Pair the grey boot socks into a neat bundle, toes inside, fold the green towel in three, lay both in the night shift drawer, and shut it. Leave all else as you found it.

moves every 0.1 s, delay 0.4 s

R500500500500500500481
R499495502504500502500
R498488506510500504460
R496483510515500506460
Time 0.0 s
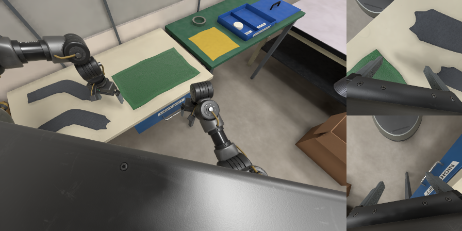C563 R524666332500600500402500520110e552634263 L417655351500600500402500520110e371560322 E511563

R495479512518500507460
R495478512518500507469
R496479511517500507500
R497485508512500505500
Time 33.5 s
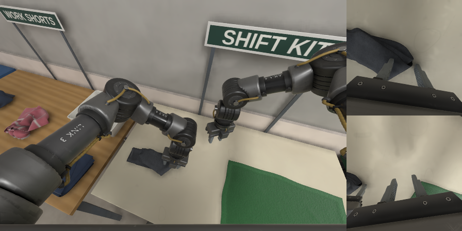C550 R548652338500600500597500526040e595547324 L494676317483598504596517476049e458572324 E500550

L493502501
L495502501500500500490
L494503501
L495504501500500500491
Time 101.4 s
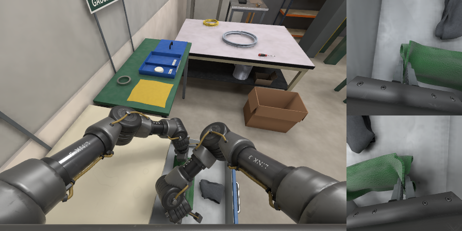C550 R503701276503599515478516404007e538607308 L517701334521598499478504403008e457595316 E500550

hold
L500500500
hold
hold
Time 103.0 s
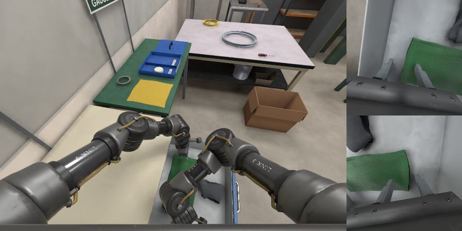C550 R505695272496599516489516402056e541610307 L518699343520598501481505402058e463596314 E500550

R530482508503484507500 L494475500498495502500
R528484508503485507494 L492477499499495502504
R527487507504486506500 L490479497499494502500
R527490506505486506500e609512431 L490480497499494503500
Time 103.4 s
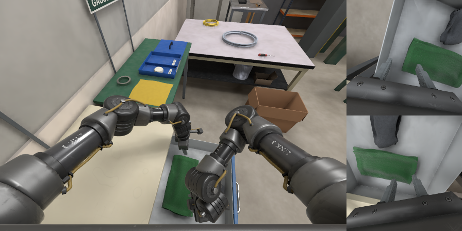C550 R519677277481597516516519403041e557595320 L516682344517599501489503401064e455585321 E500550

R527491505505486506500e597508422 L489481496499494503500
R530491506506486507495e582497419 L489480496499494503505
R534492507507485508500e571484421 L483479494499492503500
R540494508509483508500 L479478493499490504500
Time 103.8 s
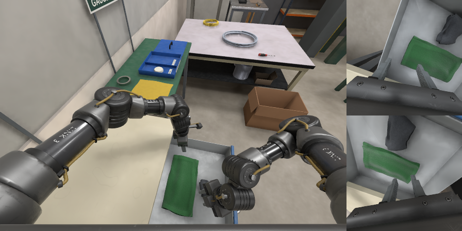C550 R530672280470594515534525409035e599596310 L512673344514599501497501400068e451579324 E500550

R546495509510481509495 L474477492499489505505
R553497508512479511500 L468478489498488505500e479474507
R559500508514479511495 L462480489499487505500e476468507
R560502506515481510500 L461486490499489505500e475474505
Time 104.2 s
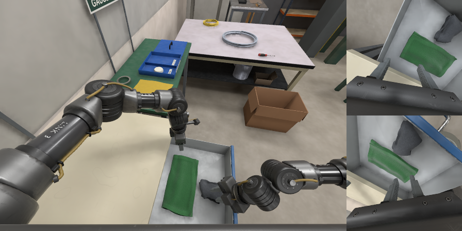C550 R543669283458590515549536420030e633595280 L506665342509600501508500400073e446574326 E500550

R556504503512484509500 L463491493499493503500e475483503
R549506499508490506500 L466495498499496502500
R537505498504495503500 L474497501499499501503
R520504498 L485500500
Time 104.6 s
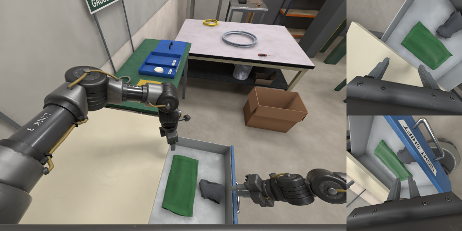C550 R565668286442580515562555445020e651578256 L493656338502600501525500403078e437565329 E500550

R506501499
hold
L501500500
hold
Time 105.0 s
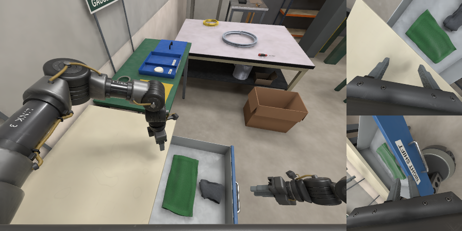C550 R584670286435574515564565459020e655568246 L481654337500600500530500404078e427559330 E500550

hold
R499500500
hold
R501506500502499501480
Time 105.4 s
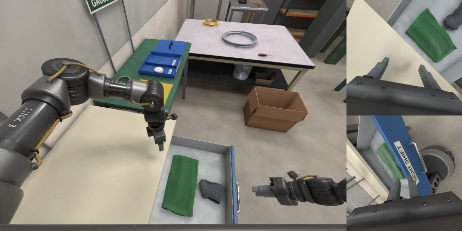C550 R585670285435574515564565459020e655567246 L480654337500600500529500404081e426559330 E500550

R504521499505496504500
R504535499509493507500
R499543500512491509500
R492543502513491509500
R484538503512492508500
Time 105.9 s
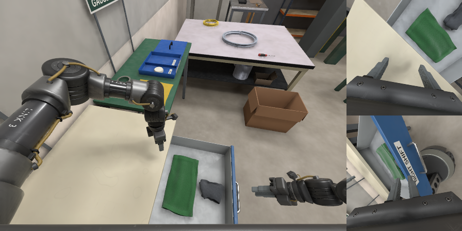C550 R585672286434573515564566461012e655568246 L480654337500600500529500404081e426559330 E500550

R479529504508495506500
R478520504504497503500
R481511504
R485505503
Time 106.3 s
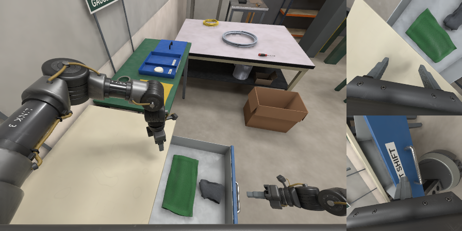C550 R583689286423561517558579481000e650583251 L480654337500600500529500404081e426559330 E500550

R488501502
R489500503e498501506
R487499504
R478500505
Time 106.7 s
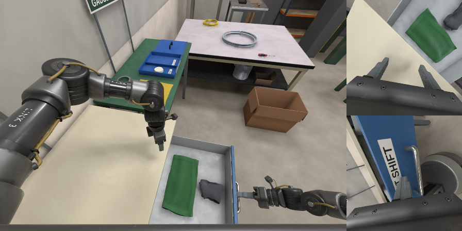C550 R575696288420557517556582488000e644595255 L480654337500600500529500404081e426559330 E500550

R466500508
R454500511
R447499512
R444499513
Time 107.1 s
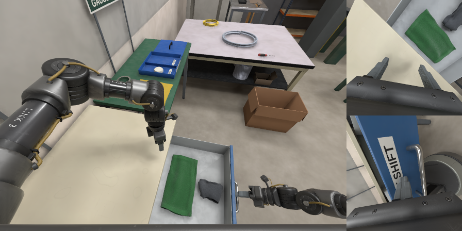C550 R570696289420557518556582487000e643596257 L480654337500600500529500404081e426559330 E500550

R443499513
R444499512
R444499512e473521520 L499500500
R445499512
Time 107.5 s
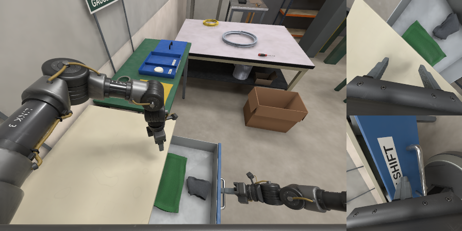C550 R553697293420558518556582487000e639601261 L480654337500600500529500404081e426559330 E500550

R445499512
R445499512
R445499512501500500500 L500500500
R446499511
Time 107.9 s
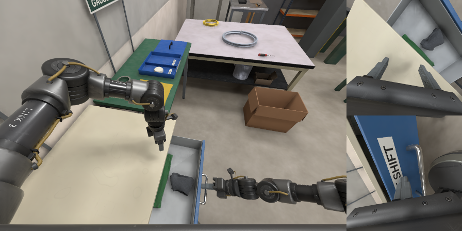C550 R530697298420558518556582487000e629611268 L480654337500600500529500404081e426559330 E500550

R450499511
R456499509 L499500500
R464499507e471508513
R473499505
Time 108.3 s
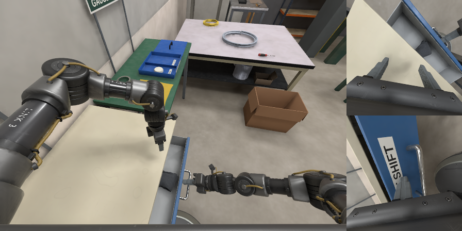C550 R508697303421558518557582487000e615619275 L480654337500600500529500404081e426559330 E500550

R482499503
R488499502
R492500501
R493500501
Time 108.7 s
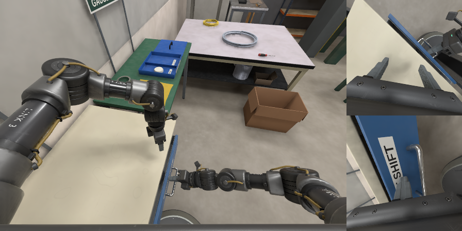C550 R491697307421558518557581487000e601625281 L480654337500600500529500404081e426559330 E500550

R494501501
R494500502
R495500502
hold
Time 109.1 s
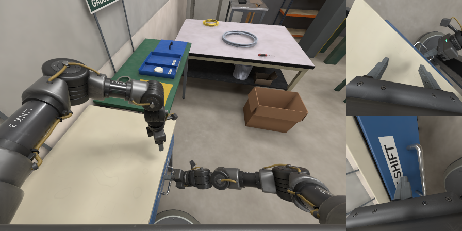C550 R486696308420557518556582488000e596626283 L480654337500600500529500404081e426560330 E500550

hold
hold
hold
R509496499500500501510
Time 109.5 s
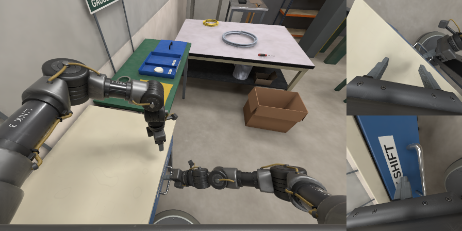C550 R484697308420558518556582488000e594627283 L480654337500600500529500404081e426560330 E500550

R523491496500500500532
R536485492499500497500
R540478491499500495540
R540474491498500493531
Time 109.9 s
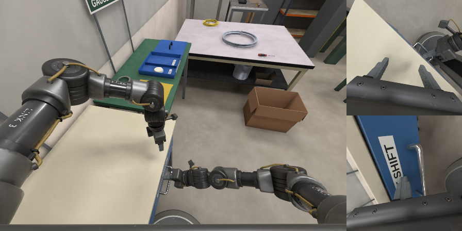C550 R484696308420558518556582488000e594627283 L480654337500600500529500404081e426560330 E500550

R537473492498500491537
R532474493498500491500 L500500500
R526478494498500493500
R515488496499499496500 L500500500
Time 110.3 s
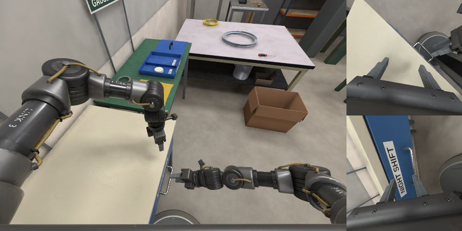C550 R499689305423562518560579486051e607621281 L480654337500600500529500404081e426560330 E500550

hold
R500500500
hold
hold
